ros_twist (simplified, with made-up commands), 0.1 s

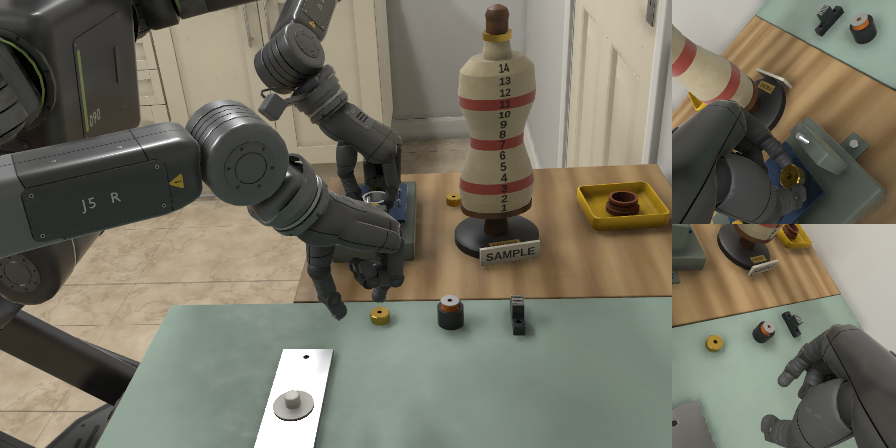R 473 -324 103, 0 0 -100, 82 57 0, 17, tips 15 24 124, 15 70 126, 7 43 74, -10 41 66, -22 39 60. L 466 -45 61, -1 1 -100, -97 25 1, 8, tips 16 -30 125, 15 -62 125, 7 -44 68, -9 -40 61, -20 -39 55. Base. Camera 559 -919 518, -15 86 -48, 99 11 -10

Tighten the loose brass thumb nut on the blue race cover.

right_twist: {linear: {x: 0.000, y: 0.000, z: 0.000}, angular: {x: 0.00, y: 0.00, z: 0.00}}
right_gripper: {position: 0.017}
right_thumb: {thumb_x: 0.000, thumb_y: 0.000, thumb_z: 0.000}
right_index: {index_x: 0.000, index_y: 0.000, index_z: 0.000}
right_middle: {middle_x: 0.000, middle_y: 0.000, middle_z: 0.000}
right_ring: {ring_x: 0.000, ring_y: 0.000, ring_z: 0.000}
right_little: {little_x: 0.000, little_y: 0.000, little_z: 0.000}
left_twist: {linear: {x: -0.006, y: 0.008, z: 0.002}, angular: {x: 0.02, y: 0.00, z: -1.73}}
left_gripper: {position: 0.000}
left_thumb: {thumb_x: -0.012, thumb_y: 0.016, thumb_z: -0.006}
left_index: {index_x: 0.000, index_y: 0.000, index_z: 0.000}
left_middle: {middle_x: 0.000, middle_y: 0.000, middle_z: 0.000}
left_ring: {ring_x: 0.000, ring_y: 0.000, ring_z: 0.000}
left_little: {little_x: 0.000, little_y: 0.000, little_z: 0.000}
cmd_vel: {linear: {x: 0.000, y: 0.000}, angular: {z: 0.00}}
